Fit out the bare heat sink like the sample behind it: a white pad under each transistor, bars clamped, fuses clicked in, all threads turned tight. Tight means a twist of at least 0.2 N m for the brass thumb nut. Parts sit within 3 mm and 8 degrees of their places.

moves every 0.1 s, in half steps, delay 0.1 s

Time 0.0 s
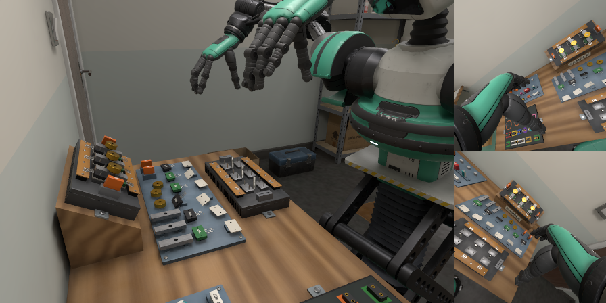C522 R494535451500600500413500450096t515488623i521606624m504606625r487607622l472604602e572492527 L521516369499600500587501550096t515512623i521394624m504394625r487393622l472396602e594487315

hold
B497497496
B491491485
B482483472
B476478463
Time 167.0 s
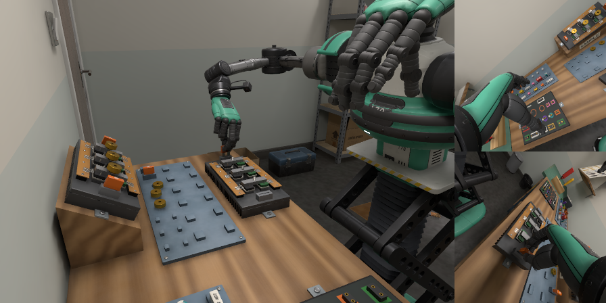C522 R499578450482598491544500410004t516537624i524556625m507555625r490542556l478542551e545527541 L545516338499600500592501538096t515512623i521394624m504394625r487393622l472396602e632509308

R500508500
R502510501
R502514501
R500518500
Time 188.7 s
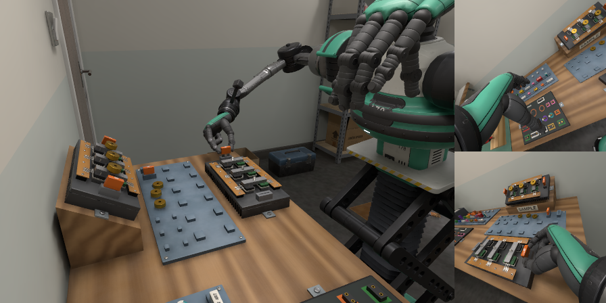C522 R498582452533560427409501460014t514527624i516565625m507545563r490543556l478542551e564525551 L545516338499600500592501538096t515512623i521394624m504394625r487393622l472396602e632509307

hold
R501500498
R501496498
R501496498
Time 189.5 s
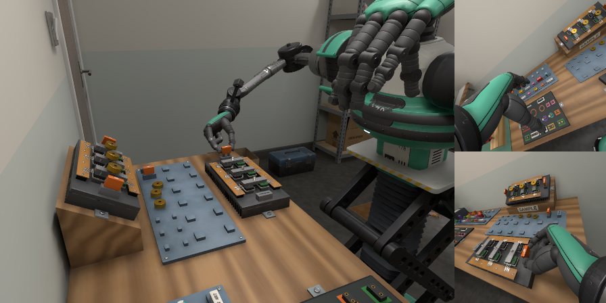C522 R498581452533560427409501460014t513526624i515566625m507545563r490543556l478542551e564525551 L545516338499600500592501538096t515512623i521394624m504394625r487393622l472396602e632509307

Rt501506499i501494499r500499501l501499501
Rm500499502
hold
hold
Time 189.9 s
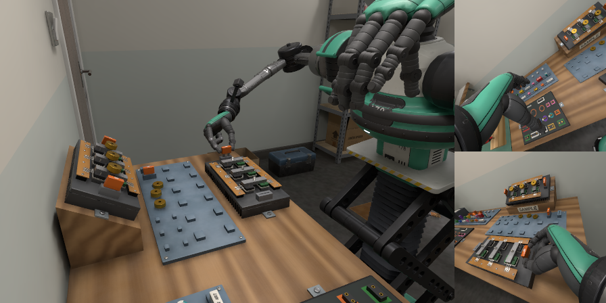C522 R498581452533560427409501460014t514526624i515566626m507544564r490542557l478541552e564525551 L545516338499600500592501538096t515512623i521394624m504394625r487393622l472396602e632509307

R498500499
hold
R498500499
hold
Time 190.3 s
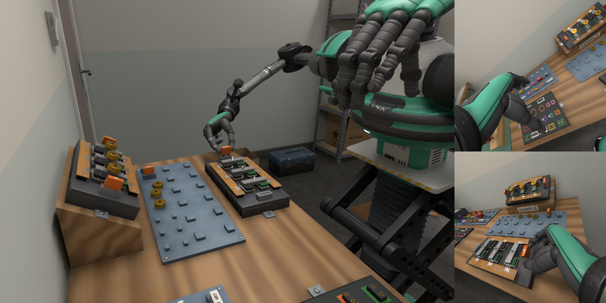C522 R498581452533560427409501460014t514526624i516566626m507544565r490542557l478541552e564525551 L545516338499600500592501538096t515512623i521394624m504394625r487393622l472396602e632509307

hold
hold
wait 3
R500502500
hold
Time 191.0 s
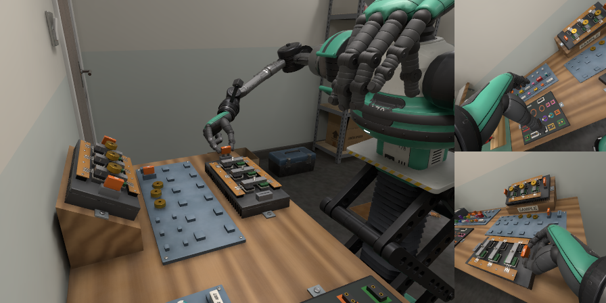C522 R498581452533560427409501460014t514526624i516566626m507544565r490542557l478541552e564525551 L545516338499600500592501538096t515512623i521394624m504394625r487393622l472396602e632509307

R502504501
hold
R500504500i501493498r500500501
R501504498t501508498i501491498m500500499
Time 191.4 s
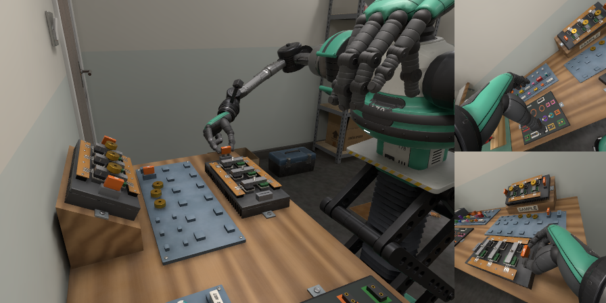C522 R498581452533560427409501460014t514526624i516566626m507544565r490542557l478541552e564525551 L545516338499600500592501538096t515512623i521394624m504394625r487393622l472396602e632509307

R501504498t501510498i501490498m500501499r500501499
Rt501511497i501489497m500501498l500501499
Rt500512497i501488496
Rt500514497i501486496
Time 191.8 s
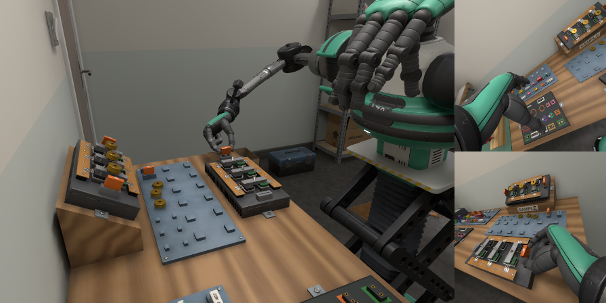C522 R498581452533560427409501460014t515527624i516566626m507545563r490543557l478541552e564525550 L545516338499600500592501538096t515512623i521394624m504394625r487393622l472396602e632509307

hold
hold
R500500500
R500496500
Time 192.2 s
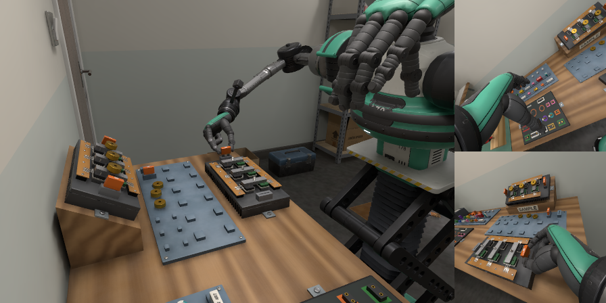C522 R498581452533560427409501460014t515527624i515566625m507545563r490543556l478542551e564525550 L545516338499600500592501538096t515512623i521394624m504394625r487393622l472396602e632509307

R501496498
R501494498t501511497i502488497r499500499
Rt501507498i502493498
Rt501505499i501494499m500500501r499500500
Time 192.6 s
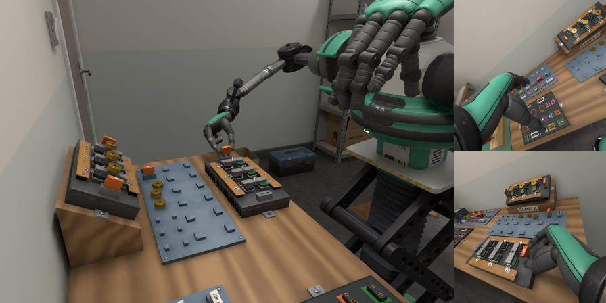C522 R498581452533560427409501460014t514527624i515566625m507545563r490543556l478542551e564525551 L545516338499600500592501538096t515512623i521394624m504394625r487393622l472396602e632509307

Rr500499501l501500501
Rm500499502l501499501
hold
hold
hold
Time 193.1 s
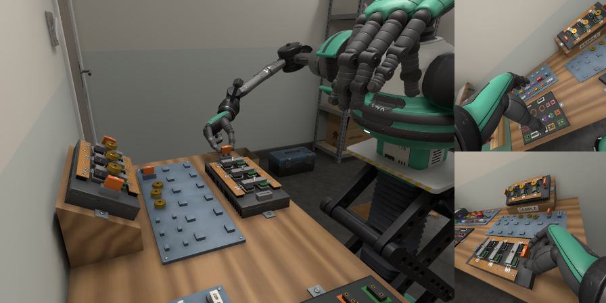C522 R498580452533560427409501460014t514526624i515566626m507544565r490542557l479541552e564525551 L545516338499600500592501538096t515512623i521394624m504394625r487393622l472396602e632509307

R499500502
hold
R502502501
hold
R500502500
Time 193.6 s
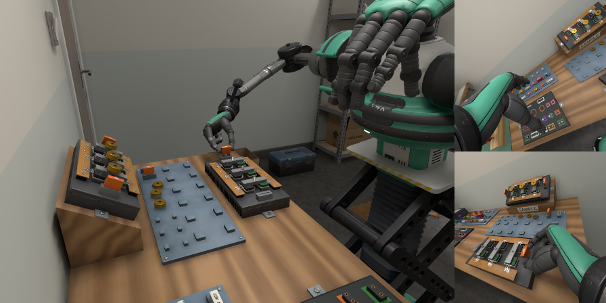C522 R498581452533560427409501460014t514526624i515566626m507544565r490542557l479541552e564525551 L545516338499600500592501538096t515512623i521394624m504394625r487393622l472396602e632509307

R500504500
R500504500
R500504500
R500504500t500508498i501493498
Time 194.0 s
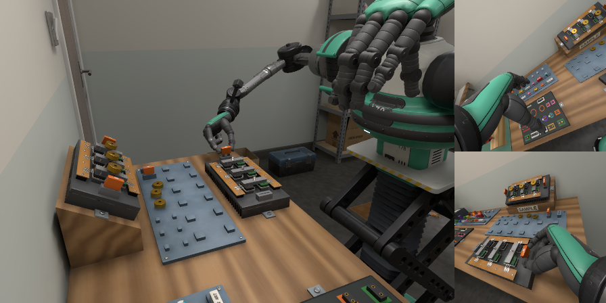C522 R498581452533560427409501460014t515526624i515566626m507544565r490542557l479541552e564525550 L545516338499600500592501538096t515512623i521394624m504394625r487393622l472396602e632509307

Rt499510498i501491498m500501499
Rt499511497i501490497r500501499l500501499
Rt500512497i502489497
Rt500513496i502487496m500500499
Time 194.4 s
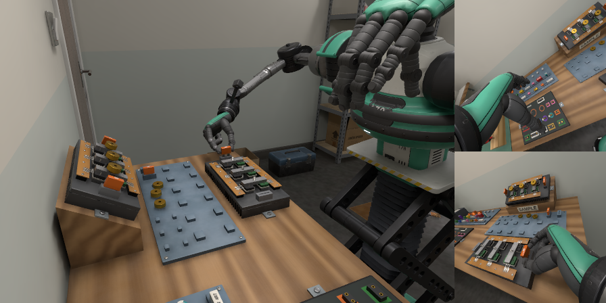C522 R498581452533560427409501459014t514526624i515565625m507545564r490543557l478541552e564525550 L545516338499600500592501538096t515512623i521394624m504394625r487393622l472396602e632509307

Rt501514496
hold
hold
R500502500498502499500
R500504500496502499500
